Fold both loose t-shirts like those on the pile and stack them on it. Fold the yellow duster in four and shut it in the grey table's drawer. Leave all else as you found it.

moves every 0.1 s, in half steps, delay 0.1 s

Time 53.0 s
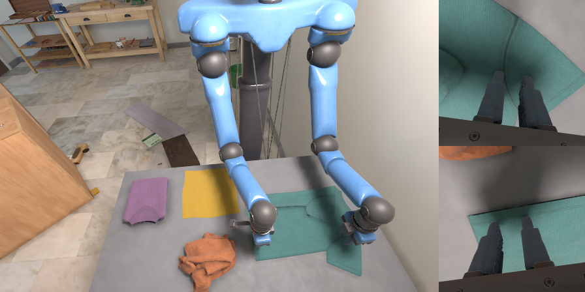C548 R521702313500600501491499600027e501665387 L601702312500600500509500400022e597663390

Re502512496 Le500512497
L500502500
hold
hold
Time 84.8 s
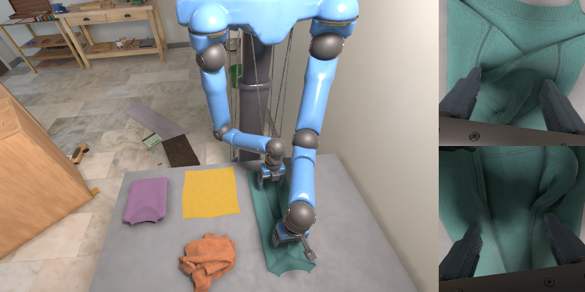C548 R542704371500599488599502517080e492674433 L549702312499600501401499484074e574649387

R473490452483476502500 L520484493504474502500
R473490449481474503464 L522486491503476500500
R477490451484474503500 L522490491503476500500
R480492454489474502500 L522494491504474502500
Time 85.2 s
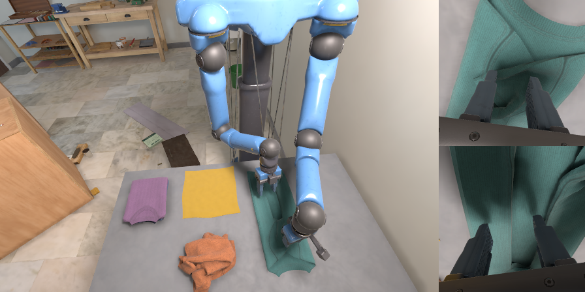C548 R537701360502597475593507535040e490674434 L553699310498600503406499465038e576647385

R481494455494472503500 L520496493504472502500
R484496455500470503500 L520496490501470501500
R484496452501470504500 L522496488501470501500
R484498452501470504500 L522496488501470501500
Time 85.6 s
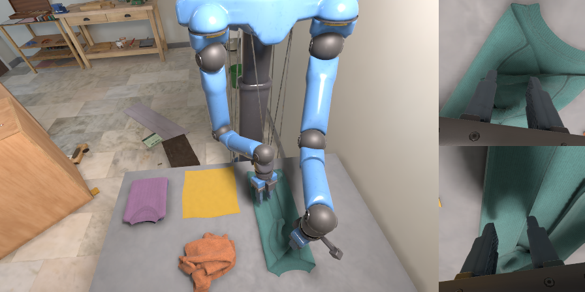C548 R533700350506596474583509554038e492673429 L558698308495600505416499445038e579646383

R484498452501472504500 L522496488503470503500
R486496451501472504500 L522498488503470503500
R487496450501470504500 L522498488501470501500
R489498448503470503500 L522498488501470501500
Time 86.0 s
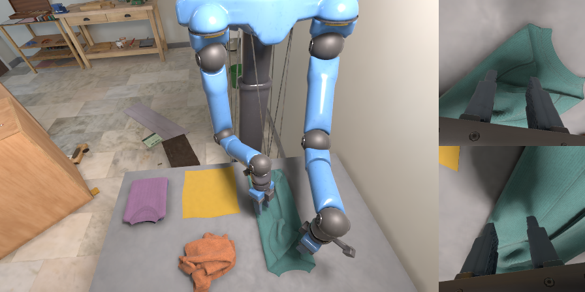C548 R530700339509597477569511572038e495672420 L563697306492600505431499427038e582645381

R490498447503470503500 L519498485501470501500
R492496446501470504500 L516498485501470501500
R494496446501470504500 L512498486501470501500
R497496446501470504500 L508500488503470503500
